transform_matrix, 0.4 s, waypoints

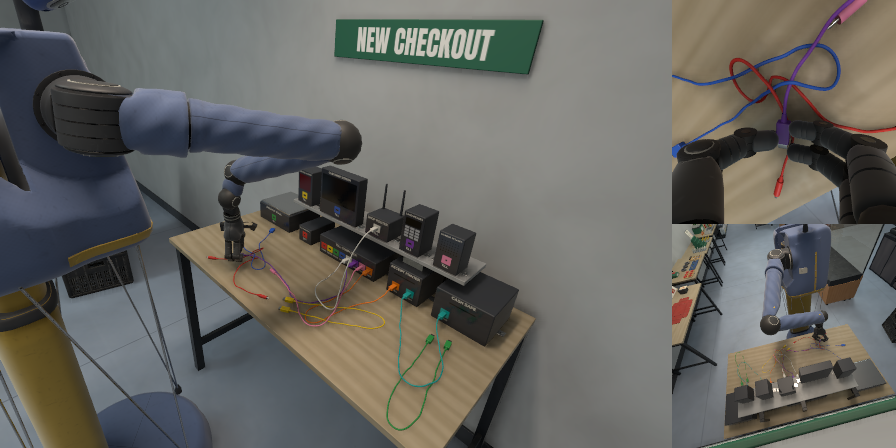R 512 -1 33, 14 11 -98, -75 -64 -18, 10, tips 0 -18 159, 15 15 160, -15 15 160. Base. Camera -146 -1050 787, 68 58 -45, 67 -74 6
matrix: 0.652 -0.745 0.140 0.512 -0.758 -0.643 0.107 -0.001 0.011 -0.176 -0.984 0.033; gripper: 0.010; thumb: 0.000 -0.018 0.159; index: 0.015 0.015 0.160; middle: -0.015 0.015 0.160
base: 0.000 0.000 0.000

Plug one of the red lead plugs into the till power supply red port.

matrix: 0.965 -0.256 0.050 0.494 -0.261 -0.952 0.163 -0.025 0.006 -0.170 -0.985 0.026; gripper: 0.000; thumb: 0.000 -0.014 0.156; index: 0.015 0.011 0.159; middle: -0.015 0.012 0.158
